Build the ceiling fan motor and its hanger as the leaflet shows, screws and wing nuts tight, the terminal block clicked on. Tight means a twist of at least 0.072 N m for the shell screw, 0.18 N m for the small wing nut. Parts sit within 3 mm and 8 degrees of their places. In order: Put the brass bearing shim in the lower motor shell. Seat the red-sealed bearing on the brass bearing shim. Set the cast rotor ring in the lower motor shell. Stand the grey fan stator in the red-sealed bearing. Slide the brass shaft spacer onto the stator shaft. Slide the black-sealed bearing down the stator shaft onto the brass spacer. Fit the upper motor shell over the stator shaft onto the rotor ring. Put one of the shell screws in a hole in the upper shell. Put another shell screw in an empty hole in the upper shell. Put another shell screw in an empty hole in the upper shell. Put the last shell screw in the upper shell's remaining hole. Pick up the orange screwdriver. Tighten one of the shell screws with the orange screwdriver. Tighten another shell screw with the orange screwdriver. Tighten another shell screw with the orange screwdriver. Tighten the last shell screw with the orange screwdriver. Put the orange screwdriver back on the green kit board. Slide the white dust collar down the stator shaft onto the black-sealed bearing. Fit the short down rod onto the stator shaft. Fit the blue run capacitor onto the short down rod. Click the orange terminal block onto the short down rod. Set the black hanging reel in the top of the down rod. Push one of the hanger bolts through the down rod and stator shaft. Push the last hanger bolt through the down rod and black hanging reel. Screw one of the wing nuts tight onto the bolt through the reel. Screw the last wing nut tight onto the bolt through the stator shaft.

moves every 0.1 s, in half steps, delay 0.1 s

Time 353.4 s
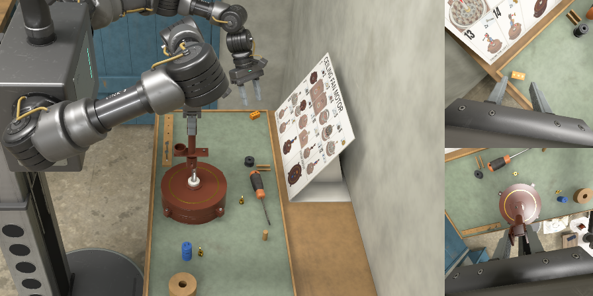C543 R490751536499600500503500400031e495663477 L538806636525590464419499442046e462728672

R503504497
hold
hold
R503506497
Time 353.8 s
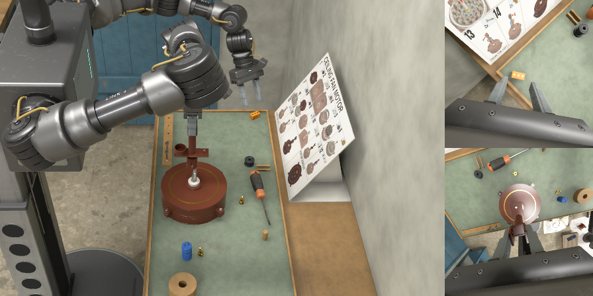C543 R490751535498600500503500400031e495663476 L538806636525590464419499442046e462728672

R501504496
hold
R503504497
R503506497
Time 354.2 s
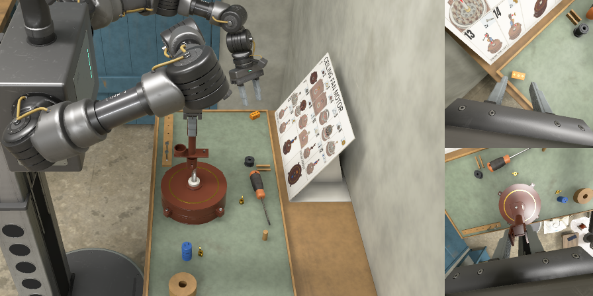C543 R490751535498600501503501400031e495664475 L538806636525590464419499442046e462728672

R501504496
R499504496
R499504496
R499506496
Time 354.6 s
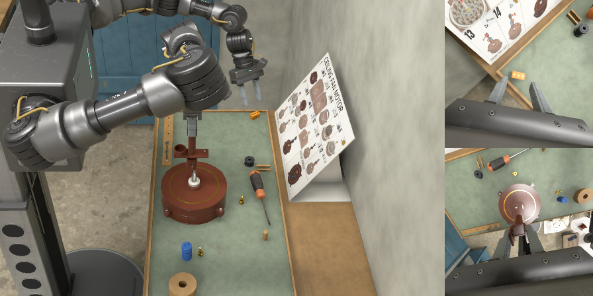C543 R490751534499600502503502400031e495664474 L538806636525590464419499442046e462728672

R497504495
hold
R499506496
R497504497
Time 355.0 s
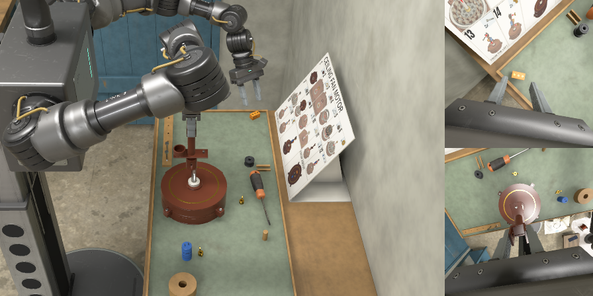C543 R489751534499600502503502400031e495664474 L538806636525590464419499442046e462728672

hold
hold
R497506497
R495504496
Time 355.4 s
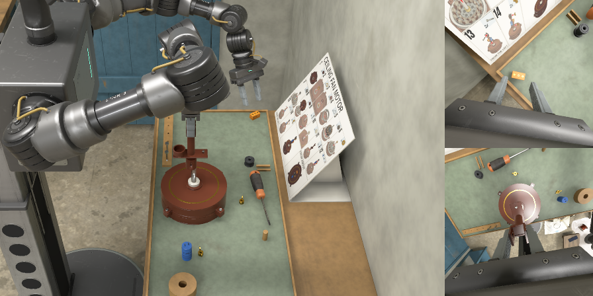C543 R489751534500600502503502400031e495663474 L538806636525590464419499442046e462728672

R494504498
hold
R496504499
R494504500
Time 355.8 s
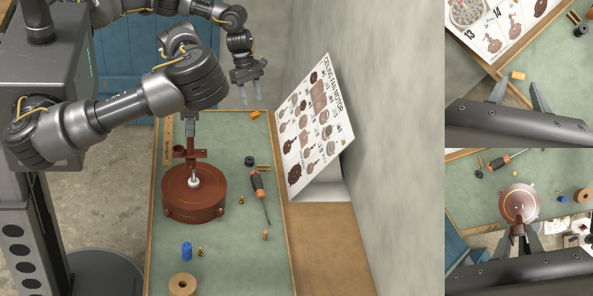C543 R488751534500600502503502400031e495663475 L538806636525590464419499442046e462728672

hold
R496506501
R496504501
R495504503
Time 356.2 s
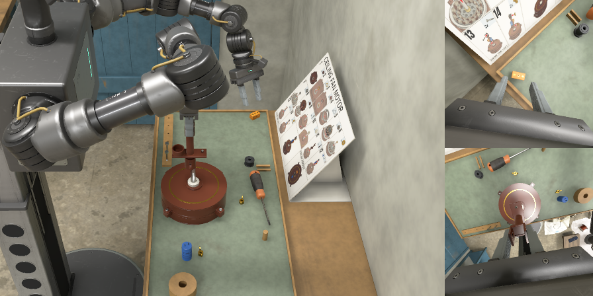C543 R488751535501600501503501400031e495663476 L538806636525590464419499442046e462728672

hold
R495504503
hold
R497504503
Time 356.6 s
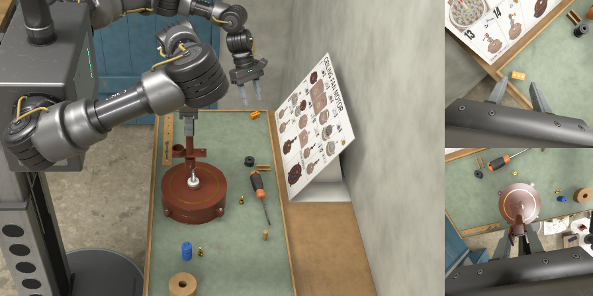C543 R488751535501600501503501400031e495663476 L538806636525590464419499442046e462728672

R496504505
R499504504
R499504504
R498504506
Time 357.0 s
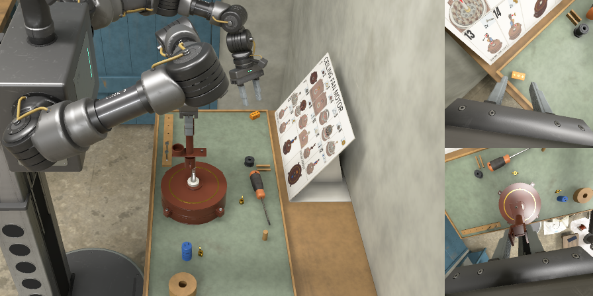C543 R488751536500600500503500400031e495663477 L538806636525590464419499442046e462728672

R499504504
R501504504
R501504504
R501504504
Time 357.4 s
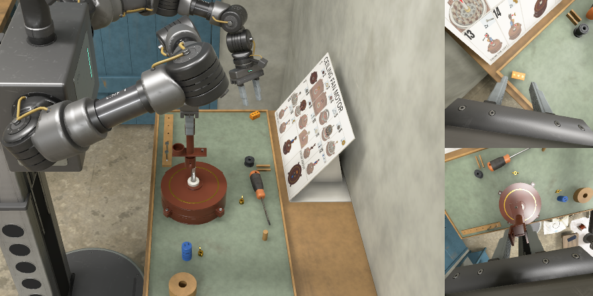C543 R488751536500600500503500400031e495663478 L538806636525590464419499442046e462728672

R501504504
R501504504
R501504504
R503504503
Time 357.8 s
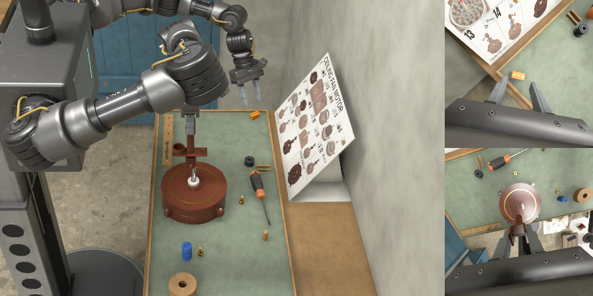C543 R489751536500600500503500400031e495663478 L538806636525590464419499442046e462728672

R503504503
R503504503
hold
R504504501
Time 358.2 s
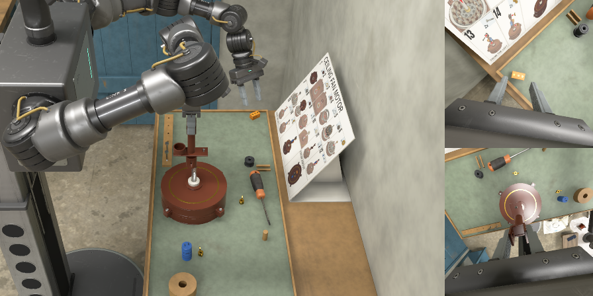C543 R489751536499600500503500400031e495663478 L538806636525590464419499442046e462728672

hold
R502506501
R503504499
R504504499
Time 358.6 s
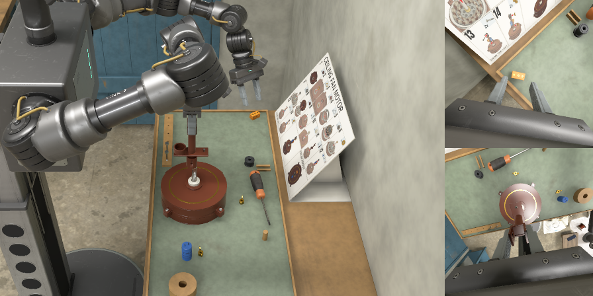C543 R490751536499600500503500400031e495664477 L538806636525590464419499442046e462728672

R504504499
hold
R503506497
hold
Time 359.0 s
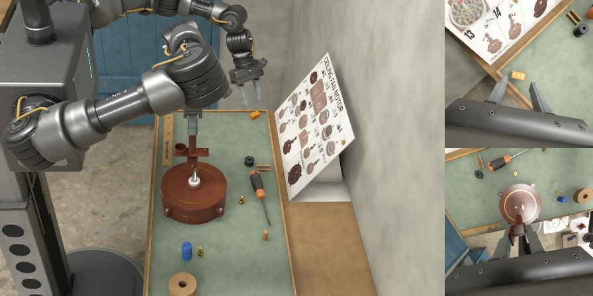C543 R490751536498600500503500400031e495664477 L538806636525590464419499442046e462728672

R503504499
R503504497
hold
R501504496
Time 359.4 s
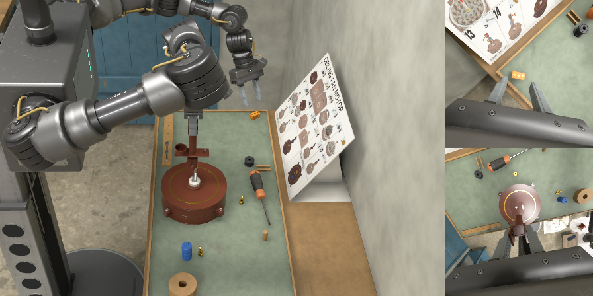C543 R490751535498600501503501400031e495664476 L538806636525590464419499442046e462728672

hold
R501506496
R501504496
hold
